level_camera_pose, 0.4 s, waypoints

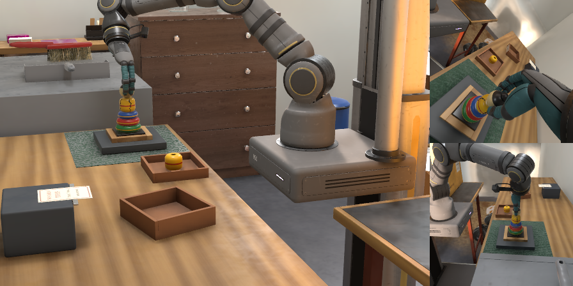R -215 309 1576, -1 100 0, 27 1 -96, 30, tips 13 17 105, 20 59 106, 5 60 106. Base. Camera 449, 0 27 96, 100 0 0
R446577644499600500527501404030t500500500i500500500m500500500 B500500500

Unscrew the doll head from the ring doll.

R446577644501600500487500401036t500497500i500504500m500505500
